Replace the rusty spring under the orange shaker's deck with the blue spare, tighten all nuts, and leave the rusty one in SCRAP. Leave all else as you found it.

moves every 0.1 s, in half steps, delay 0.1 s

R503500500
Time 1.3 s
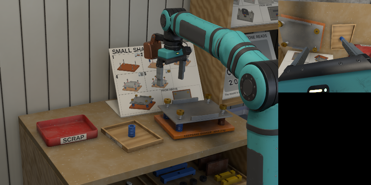C521 R534635625500600500429500429110

E501510
E503533
E505561
E506577
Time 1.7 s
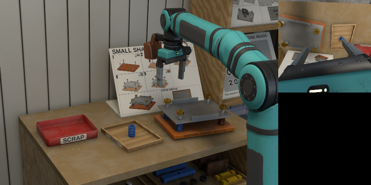C521 R534635625500600500429500429110

E506571
hold
hold
hold
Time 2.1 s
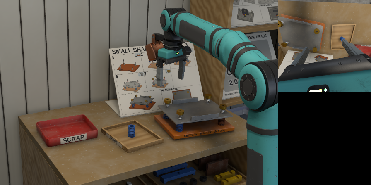C521 R534635625500600500429500429110

hold
hold
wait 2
R506506500500522500460
R510512501500548500460
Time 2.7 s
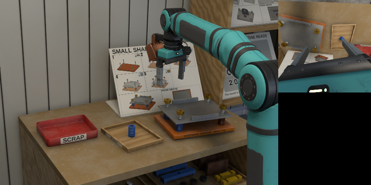C521 R534635625500600500429500429110

R516522501500586500460
R517528501500612500460
R519532500500630500474
R519534501500636500500
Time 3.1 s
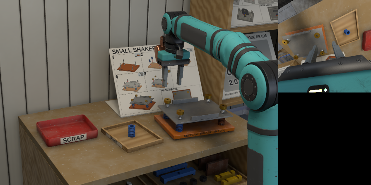C521 R535638625500600500404500472043

R520534502500638500500
R520534502500638500500
R519534502500638500500
R518534501500638500500
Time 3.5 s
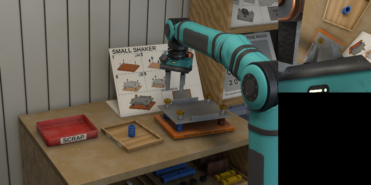C521 R538644626500600500414500550043

R518532501500638500500
R520534502500638500500
R520532502500638500500
R521534501500638500500
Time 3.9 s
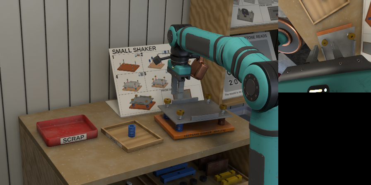C521 R541650626500600500477500597043

R520534501500638500500
R520534500500636500500
R517536501498628501500
R515538503500612500500
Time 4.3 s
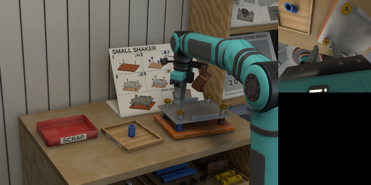C521 R544655626500600500555500584043

R511536501499578498500
R508532500500544500500
R506520499
hold
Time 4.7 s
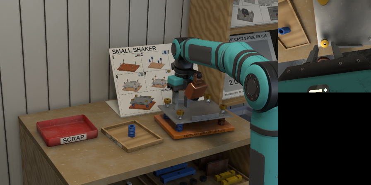C521 R545661626500600500586500552043

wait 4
R504500500
R506500501
hold
hold
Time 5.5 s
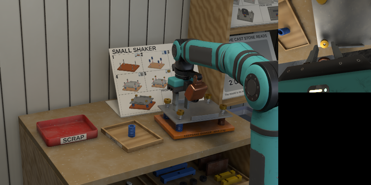C521 R546662626500600500586500551043

hold
R500514500
R499524502
R499530502
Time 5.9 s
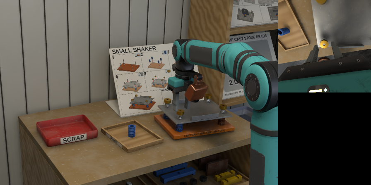C521 R546663626500600500586500551043

R502524501
R503514499
R503508499500492500460
R503502499500454500460
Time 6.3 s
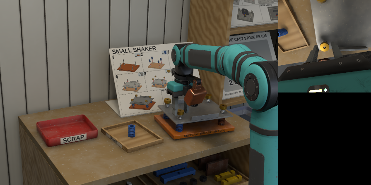C521 R545667626500600500586500551039

R504502500500412500471
R504502501500378500500
R503500500500364500500
R503500500500362500500
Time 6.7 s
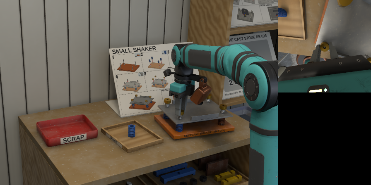C521 R545667626500600500551500586027

R503500501500360500500
R504500499500362500500
R504500500500362500500
R504500501500362500500
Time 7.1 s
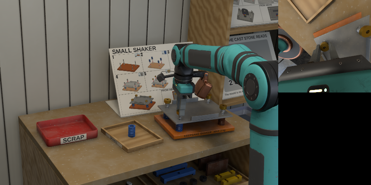C521 R545667626500600500472500596027

R504500500500362500500
R503500499500360500500
R503500500500362500500
R503500501500362500500
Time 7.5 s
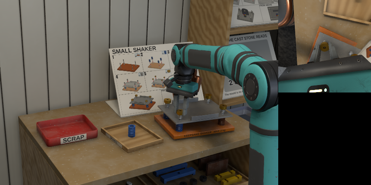C521 R545667626500600500411500545027

R504500500500362500500
R504500499500360500500
R504500500500360500500
R504500501500362500500
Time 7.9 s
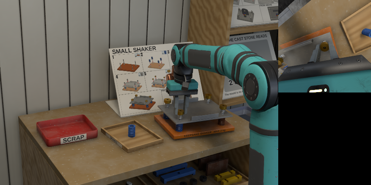C521 R545667626500600500406500466027

R504500500500362500500
R503500500500362500500
R503500500500362500500
R504500500498362501500
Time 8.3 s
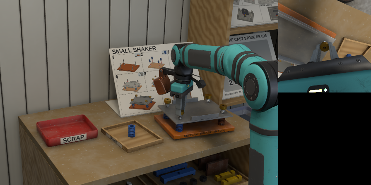C521 R545667626500600500460500408027

R504500501498362501500
R504500500500362500500
R504500500500362500500
R504500501500362500500
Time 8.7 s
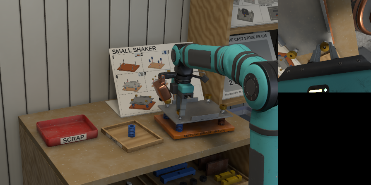C521 R545667626500600500539500408027

R504500500500360500500
R504500501500360500500
R503500500500362500500
R504500500500382500500
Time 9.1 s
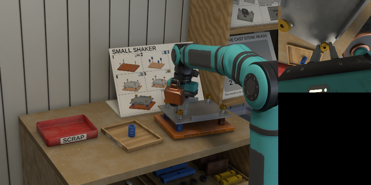C521 R545667626500600500594500466027

R504500501500426500500
R504500500500466500500
hold
hold
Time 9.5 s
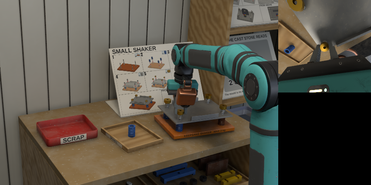C521 R545667626500600500600500509027

hold
R504500500500546500514
R504500500500592500500
R504500500500628500500
R502502500500638500500
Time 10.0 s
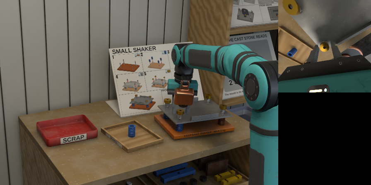C521 R545667626500600500599500488041

R502502499500638500500
R503502501498638501500
R503500500499638501500
R503500500500638500500
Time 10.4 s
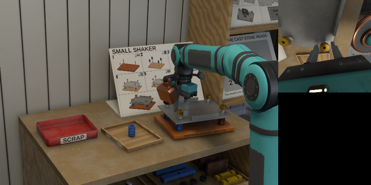C521 R545667626500600500560500420041

R503500499500638500500
R502500500500638500500
R504500500500638500500
R504500501500638500500
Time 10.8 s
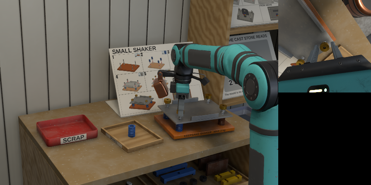C521 R545667626500600500483500401041

R504500499502638499500
R503500501502638499500
R501500499500638500500
R502500501500638500500
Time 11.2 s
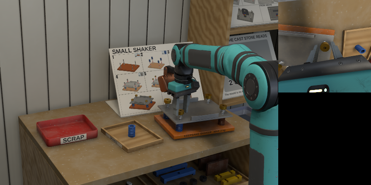C521 R545667626500600500417500445041

R502500501500638500500
R504500501500638500500
R504500500500640500500
R504500499500640500500
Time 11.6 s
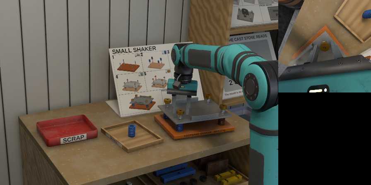C521 R545667626500600500403500523041

R502500499500638500500
R502502499500638500500
R503502500500638500500
R504500500498638499500
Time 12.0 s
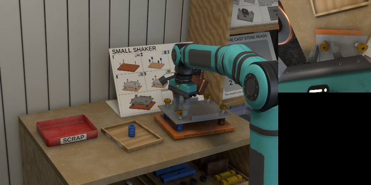C521 R545667626500600500450500587041

R504500501498638499500
R502500500500638500500
R502502500500638500500
R502500499500638500500
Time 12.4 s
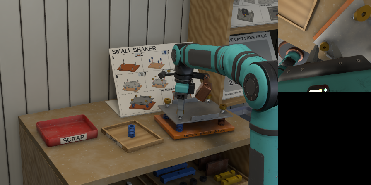C521 R545667626500600500529500596041

R503500501500618500500
R503500500500576500500
R503500500500512500460
R503500499499444502500
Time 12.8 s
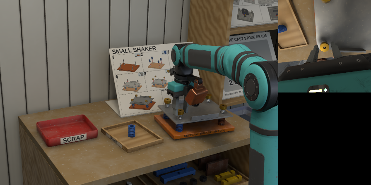C521 R545667626500600500584500554041

R502500501499396502500
R503500500500370500500
R503500500500362500500
R503500501500360500500
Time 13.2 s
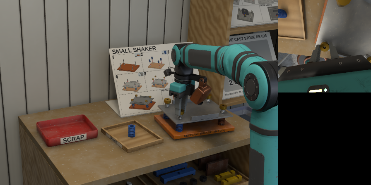C521 R545667626500600500552500585029

R503500501500362500500
R502500500500362500500
R502500500500362500500
R502500501500360500500
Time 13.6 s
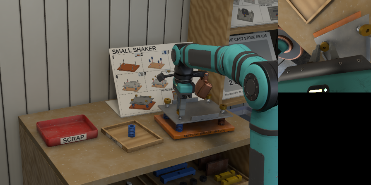C521 R545667626500600500474500597029

R503500499500362500500
R503500500500362500500
R503500500500362500500
R504500500500362500500
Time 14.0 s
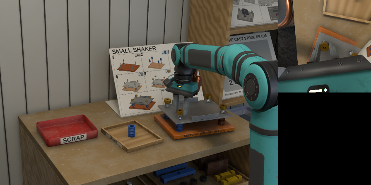C521 R545666626500600500412500547029

R504500499500362500500
R504500500500362500500
R504500498500360500500
R504500499500360500500
